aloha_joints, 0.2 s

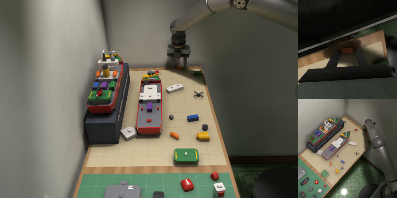R joints 21 64 -24 67 16 49 62, 576 -405 20, -4 -17 -98, -97 25 0, 49. Torso joints 515. Camera 660 850 649, 6 -83 -55, -100 -3 -6
[0.373, 1.114, -0.418, 1.168, 0.274, 0.860, 1.091, 0.44, 0.515]

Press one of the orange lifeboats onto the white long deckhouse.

[0.375, 1.121, -0.417, 1.165, 0.275, 0.854, 1.091, 0.44, 0.515]
